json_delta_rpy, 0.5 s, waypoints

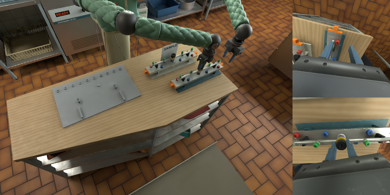R 741 413 121, -1 0 -100, -33 94 0, 31. L 744 613 149, 0 0 -100, 99 16 0, 49. Base. Camera 1357 -246 938, -50 22 -84, 33 94 5

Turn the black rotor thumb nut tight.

{"right": {"position": {"x": 2.9, "y": 1.4, "z": 0.0}, "rotation": {"roll": 0.4, "pitch": -0.1, "yaw": -60.8}, "grip": 0.00}, "left": {"position": {"x": 0.1, "y": 0.0, "z": 0.2}}, "base": {"forward": 0.0, "left": 0.1, "turn_left": 0.0}}
